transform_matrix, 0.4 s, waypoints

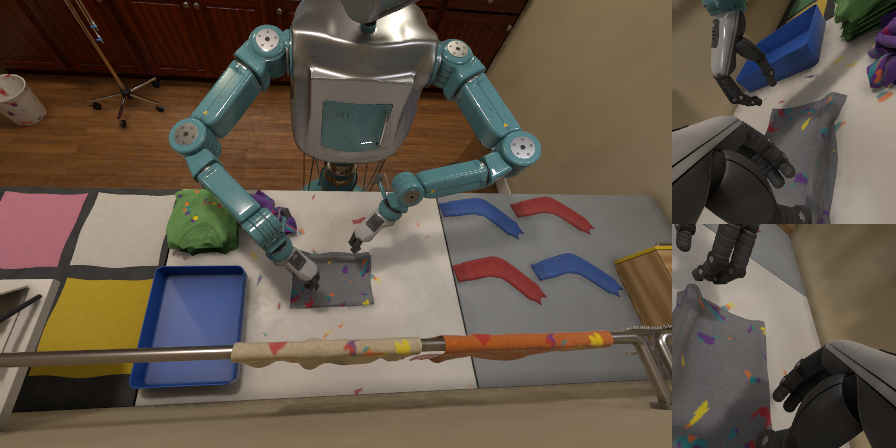R 576 -149 103, 5 -5 -100, 55 83 -1, 31, tips 16 24 124, 21 70 125, 4 70 125. L 462 23 100, -2 0 -100, -68 74 2, 30, tips 15 -24 124, 21 -70 125, 4 -70 125. Base. Camera 812 -132 905, -45 9 -89, 2 100 9
right matrix: -0.831 0.554 0.049 0.576 0.552 0.832 -0.050 -0.149 -0.068 -0.014 -0.998 0.103; gripper: 0.031; thumb: 0.016 0.024 0.124; index: 0.021 0.070 0.125; middle: 0.004 0.070 0.125
left matrix: -0.736 -0.676 -0.023 0.462 -0.676 0.737 0.001 0.023 0.016 0.017 -1.000 0.100; gripper: 0.030; thumb: 0.015 -0.024 0.124; index: 0.021 -0.070 0.125; middle: 0.004 -0.070 0.125
base: 0.000 0.000 0.000

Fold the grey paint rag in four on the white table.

right matrix: -0.906 0.413 0.096 0.590 0.410 0.911 -0.047 -0.136 -0.107 -0.003 -0.994 0.098; thumb: 0.015 0.024 0.124; index: 0.021 0.071 0.125
left matrix: -0.852 -0.524 -0.007 0.466 -0.524 0.852 0.004 0.012 0.004 0.007 -1.000 0.097
